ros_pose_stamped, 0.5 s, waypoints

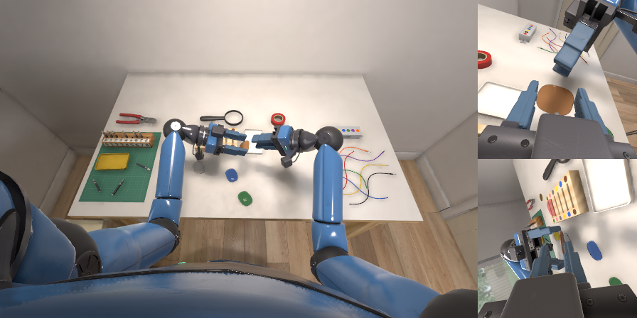R 534 15 942, 21 85 -49, -4 -49 -87, 22. L 529 66 922, 12 -95 -30, -98 -16 10, 55. Camera 97 10 1538, 52 8 -85, 16 -99 0
right_pose: {position: {x: 0.5341, y: 0.0153, z: 0.9422}, orientation: {x: -0.861, y: 0.071, z: -0.078, w: 0.498}}
right_gripper: {position: 0.0216}
left_pose: {position: {x: 0.5289, y: 0.0665, z: 0.9217}, orientation: {x: 0.632, y: -0.502, z: 0.423, w: 0.413}}
left_gripper: {position: 0.0549}

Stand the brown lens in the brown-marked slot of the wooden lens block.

right_pose: {position: {x: 0.5347, y: 0.0198, z: 0.9387}, orientation: {x: -0.861, y: 0.070, z: -0.077, w: 0.498}}
left_pose: {position: {x: 0.5344, y: 0.0715, z: 0.9239}, orientation: {x: 0.628, y: -0.485, z: 0.436, w: 0.424}}
left_gripper: {position: 0.0519}
